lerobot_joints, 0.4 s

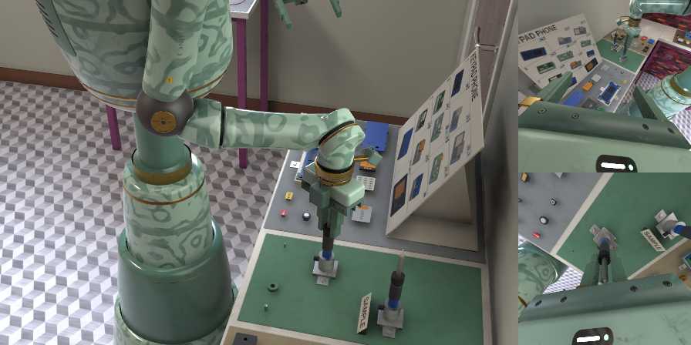R joints -18 -5 22 102 33 -100 172, 208 -337 114, 0 0 -100, 27 -96 0, 20. L joints 27 23 -26 67 129 -102 111, 428 120 306, -14 -90 -41, -97 21 -13, 110. Torso joints 659. Base. Camera -324 -1104 952, 36 71 -61, 89 -45 0
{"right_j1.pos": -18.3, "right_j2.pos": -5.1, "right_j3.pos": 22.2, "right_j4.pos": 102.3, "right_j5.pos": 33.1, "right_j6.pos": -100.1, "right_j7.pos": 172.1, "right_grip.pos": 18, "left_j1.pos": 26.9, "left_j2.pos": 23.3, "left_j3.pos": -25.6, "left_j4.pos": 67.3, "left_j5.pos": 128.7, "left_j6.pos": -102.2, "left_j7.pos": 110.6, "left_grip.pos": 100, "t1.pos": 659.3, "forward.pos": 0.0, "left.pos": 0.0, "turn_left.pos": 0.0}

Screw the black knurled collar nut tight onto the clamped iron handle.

{"right_j1.pos": -18.2, "right_j2.pos": -5.1, "right_j3.pos": 22.3, "right_j4.pos": 102.4, "right_j5.pos": 33.1, "right_j6.pos": -100.4, "right_j7.pos": 172.2, "right_grip.pos": 29, "left_j1.pos": 26.9, "left_j2.pos": 23.3, "left_j3.pos": -25.6, "left_j4.pos": 67.3, "left_j5.pos": 128.7, "left_j6.pos": -102.2, "left_j7.pos": 110.6, "left_grip.pos": 100, "t1.pos": 659.4, "forward.pos": 0.0, "left.pos": 0.0, "turn_left.pos": 0.0}
